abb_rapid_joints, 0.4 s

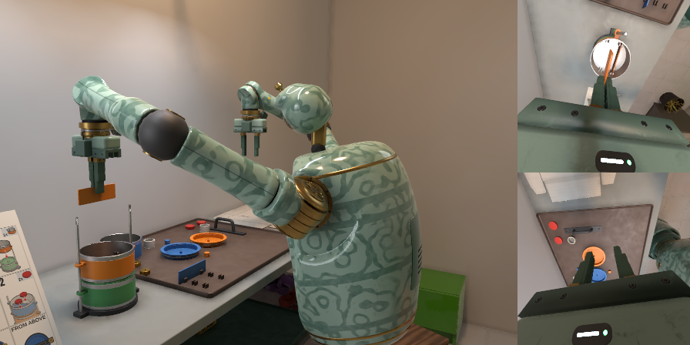R joints 150 59 -102 94 -129 153 64, 464 -355 308, -1 0 -100, -100 -1 1, 36. L joints 145 40 -114 73 -108 128 -115, 572 309 278, 0 0 -100, -99 15 0, 2. Torso joints 202. Base. Camera -138 1113 462, 36 -92 -14, -93 -36 1
T_ROB_R: MoveAbsJ [149.6,58.8,-102.0,94.2,-128.6,153.3,63.8], vmax, fine, tool0;
T_ROB_R: g_MoveTo 35.8;
T_ROB_L: MoveAbsJ [144.7,40.0,-114.1,72.7,-108.2,127.6,-114.8], vmax, fine, tool0;
T_ROB_L: g_MoveTo 1.7;
Set_torso [201.9];
Set_base [0.0,0.0,0.0];

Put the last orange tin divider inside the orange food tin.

T_ROB_R: MoveAbsJ [149.5,58.8,-102.0,94.2,-128.6,153.2,63.8], vmax, fine, tool0;
T_ROB_L: MoveAbsJ [143.6,40.8,-113.6,74.1,-108.2,126.4,-113.4], vmax, fine, tool0;
T_ROB_L: g_MoveTo 0.0;
Set_base [0.0,-0.1,0.0];
